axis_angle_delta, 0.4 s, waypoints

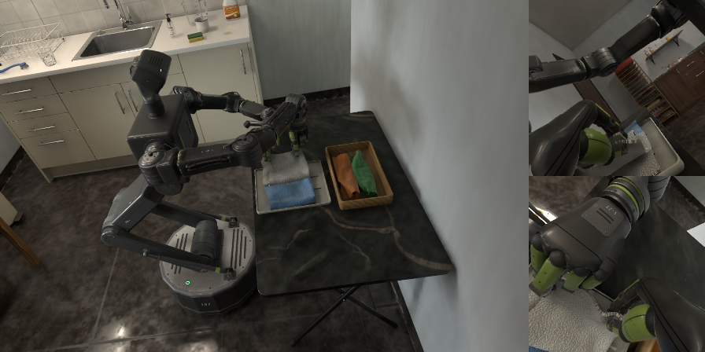R 517 3 80, -1 -57 -82, 0 82 -57, 1, tips 15 36 125, 24 52 126, 6 53 127, -10 42 56, -22 42 51. L 399 -4 78, -1 -73 -69, 0 69 -73, 2, tips 15 -36 126, 24 -52 126, 8 -53 127, -10 -43 56, -22 -41 51. Base. Camera 525 -1177 1029, -10 74 -66, 99 0 -15

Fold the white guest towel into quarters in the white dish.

right position: 0.5 -0.2 0.9; rotation: -0.28 -0.13 0.95 0.1; gripper: 0.0; thumb: 0.2 1.7 -0.5; index: -0.2 -0.7 -0.2; middle: 0.0 -0.7 -0.3; ring: -0.1 0.1 -0.1; little: 0.1 -0.1 0.0
left position: 0.2 -0.1 0.6; gripper: 0.0; thumb: 0.1 -1.7 -0.5; index: -0.2 0.9 -0.3; middle: -0.2 0.9 -0.4; ring: 0.0 0.0 0.0; little: 0.0 0.0 0.0
base: 0.0 0.0 0.0
